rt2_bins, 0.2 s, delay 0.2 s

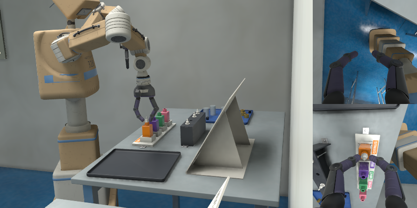R 338 -293 961, 2 -2 -100, -91 40 -2, 20, tips 0 -18 145, 0 18 146. L 269 333 1122, 0 0 -100, 0 -100 0, 34, tips 0 26 146, 0 -25 147. Base. Camera 284 -1819 1357, 6 97 -21, 100 -8 -5

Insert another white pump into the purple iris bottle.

0 134 126 142 128 128 128 213 128 128 128 128 128 128 128 128 128 128 128 128 185 128 128 128 128 128 128 128 128 128
